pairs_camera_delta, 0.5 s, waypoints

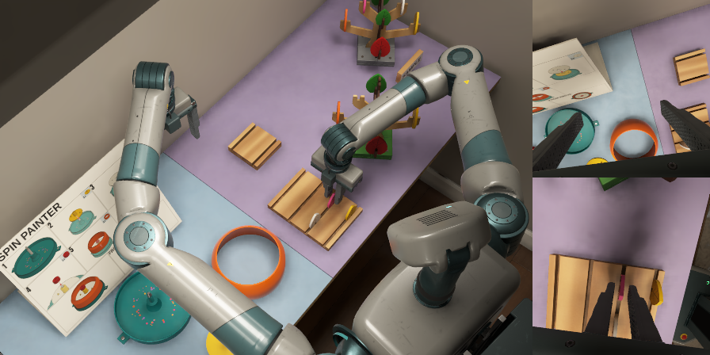R 181 49 1808, 3 51 86, 77 54 -35, 22. L -224 -68 1598, 3 52 86, 75 -58 33, 128. Camera 1636, -3 -51 -86

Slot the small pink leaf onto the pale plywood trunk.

R: position x=+0 y=-5 z=-8 rotation rx=-0.2 ry=-0.3 rz=+0.2 grip=-22 | L: position x=+0 y=+0 z=+0
